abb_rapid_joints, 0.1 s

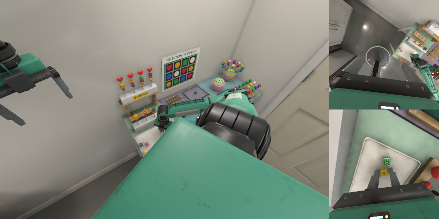R joints -4 64 -30 111 51 -72 111, 376 -427 21, 0 0 -100, -97 -23 0, 29. L joints 111 11 -86 94 -69 96 -95, 498 -58 526, 0 0 -100, 0 -100 0, 110. Torso joints 767. Camera 101 -65 775, 39 -53 -75, -80 -59 0
T_ROB_R: MoveAbsJ [-4.0,63.5,-29.8,110.8,50.7,-71.6,110.5], vmax, fine, tool0;
T_ROB_R: g_MoveTo 28.9;
T_ROB_L: MoveAbsJ [110.8,11.1,-86.1,93.8,-69.0,96.3,-95.5], vmax, fine, tool0;
T_ROB_L: g_MoveTo 110.0;
Set_torso [766.8];

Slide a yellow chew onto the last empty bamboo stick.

T_ROB_R: MoveAbsJ [-3.9,63.5,-29.8,110.7,50.8,-71.7,110.4], vmax, fine, tool0;
T_ROB_R: g_MoveTo 17.9;
